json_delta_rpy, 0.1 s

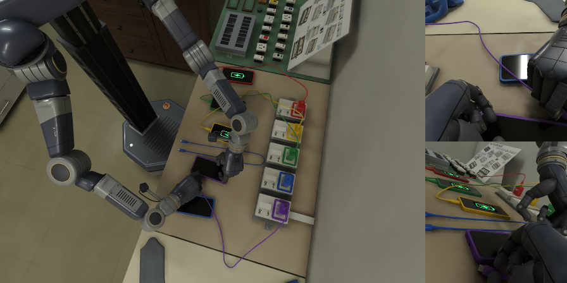R 517 -173 6, -14 47 -87, 30 86 41, 0, tips 19 36 105, 18 58 108, 6 43 74, -10 40 66, -22 40 59. L 588 -93 52, -41 -20 -89, -71 68 18, 11, tips 17 -29 106, 18 -65 108, 7 -44 74, -10 -41 66, -21 -39 59. Base. Camera 727 -267 920, -24 27 -93, 81 59 -4

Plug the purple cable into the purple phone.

{"right": {"index": {"index_x": 0.3, "index_y": -1.6, "index_z": 0.1}}}
